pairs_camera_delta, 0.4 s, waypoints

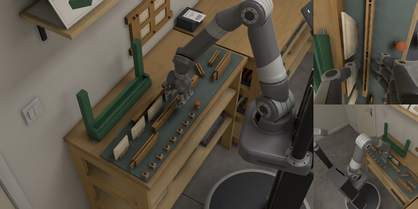R 84 -34 1922, -11 57 81, 82 51 -25, 30, tips 0 -28 176, 30 25 178, 0 25 178, -30 25 178. Base. Camera 1505, -5 -66 -75

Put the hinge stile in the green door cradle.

position x=+0 y=+25 z=+29 rotation rx=+0.0 ry=-0.4 rz=+0.3 grip=-1 thumb thumb_x=+0 thumb_y=+0 thumb_z=+0 index index_x=+0 index_y=+0 index_z=+0 middle middle_x=+0 middle_y=+0 middle_z=+0 ring ring_x=+0 ring_y=+0 ring_z=+0 | base forward=+0 left=+0 turn_left=+0.0
